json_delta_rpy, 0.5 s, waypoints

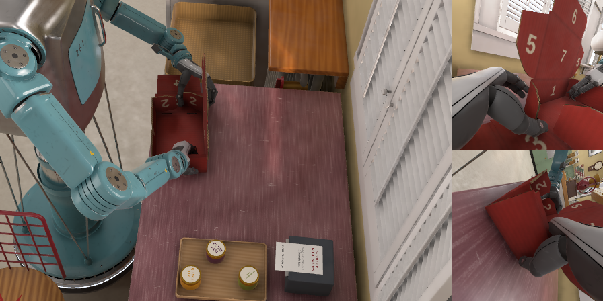R 409 -89 792, 46 12 -88, -15 99 6, 3, tips 14 39 122, 17 57 123, 5 59 123. L 377 136 801, 4 -89 -45, -93 13 -33, 65, tips 18 -8 125, 21 -88 125, 4 -87 125. Base. Camera 513 -1057 2224, -1 59 -81, 99 11 6

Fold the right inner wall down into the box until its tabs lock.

{"right": {"position": {"x": -0.2, "y": -1.0, "z": -0.1}, "rotation": {"roll": 0.0, "pitch": 0.0, "yaw": -0.1}, "grip": 0.00, "thumb": {"thumb_x": 5.3, "thumb_y": 25.2, "thumb_z": -12.4}, "index": {"index_x": 2.6, "index_y": -17.5, "index_z": -7.8}, "middle": {"middle_x": 0.3, "middle_y": -7.7, "middle_z": -3.4}}, "left": {"position": {"x": -5.1, "y": 5.0, "z": 12.9}, "rotation": {"roll": -2.7, "pitch": 13.7, "yaw": -1.2}, "grip": 1.00, "thumb": {"thumb_x": -2.1, "thumb_y": 19.0, "thumb_z": -1.4}, "index": {"index_x": 0.4, "index_y": -16.8, "index_z": -1.4}, "middle": {"middle_x": 0.0, "middle_y": -18.2, "middle_z": -0.4}}}
